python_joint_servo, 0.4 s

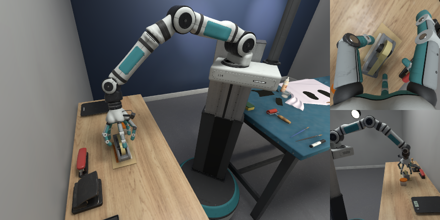R joints 46 66 69 29 50 -6, 576 -403 1049, 25 27 -93, 51 -85 -11, 115, tips 0 -51 147, 95 -31 142, 34 46 147, -52 71 147, -78 -25 147. Torso joints 971. Camera 1040 19 1595, -78 -34 -53, -41 91 3
arm.servo_j([0.807, 1.159, 1.202, 0.509, 0.868, -0.102])
arm.gripper.move(0.115)
arm.move_thumb(0.000, -0.051, 0.147)
arm.move_index(0.095, -0.031, 0.142)
arm.move_middle(0.034, 0.046, 0.147)
arm.move_ring(-0.052, 0.071, 0.147)
arm.move_little(-0.078, -0.025, 0.147)
torso.move(0.971)

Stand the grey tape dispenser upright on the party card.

arm.servo_j([0.814, 0.984, 1.404, 0.519, 0.850, -0.124])
arm.move_middle(0.034, 0.046, 0.146)
arm.move_ring(-0.051, 0.071, 0.147)
arm.move_little(-0.077, -0.025, 0.147)
